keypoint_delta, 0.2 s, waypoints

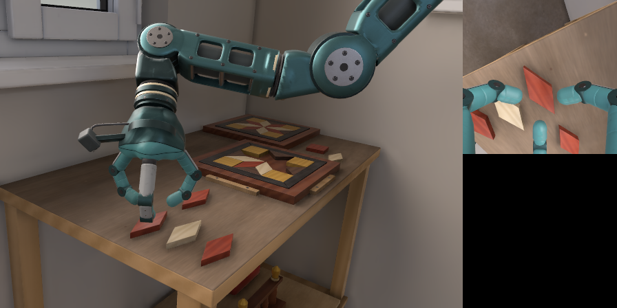R -98 279 561, 0 100 1, -5 -1 100, 48, tips 0 -32 137, 28 16 136, -28 16 136. Base. Camera 308, 3 30 95, 100 -8 0

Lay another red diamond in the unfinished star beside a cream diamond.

R500503499499499502498500493t500500500i499500500m500500500 B500500500
